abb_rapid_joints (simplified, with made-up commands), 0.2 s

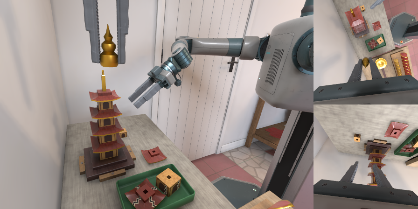R joints 90 10 -99 110 38 -61 76, 620 185 187, 57 51 -64, -66 75 0, 58. L joints -30 123 38 94 118 -91 141, 542 487 376, 0 1 -100, -88 -47 0, 26. Torso joints 618. Base. Camera 404 718 396, 22 -91 -35, -96 -26 6
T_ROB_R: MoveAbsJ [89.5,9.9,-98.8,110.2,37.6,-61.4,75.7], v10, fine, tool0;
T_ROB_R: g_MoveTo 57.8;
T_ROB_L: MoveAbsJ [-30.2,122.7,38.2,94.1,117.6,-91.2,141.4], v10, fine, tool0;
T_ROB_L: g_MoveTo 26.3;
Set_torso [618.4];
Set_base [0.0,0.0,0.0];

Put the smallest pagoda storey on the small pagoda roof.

T_ROB_R: MoveAbsJ [84.5,13.3,-101.7,108.0,32.0,-56.5,74.5], v300, fine, tool0;
T_ROB_L: g_MoveTo 0.4;
Set_base [0.0,-0.1,0.0];
